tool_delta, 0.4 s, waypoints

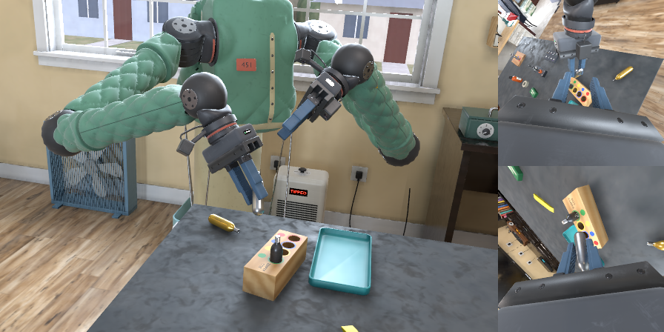R 31 375 845, 50 79 -36, -58 61 53, 21. L 89 273 941, -65 55 -53, -12 61 78, 36. Camera 516, 2 35 94, 100 -5 0

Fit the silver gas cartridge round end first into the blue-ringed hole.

R465487484517467532496 L499500521500500502497
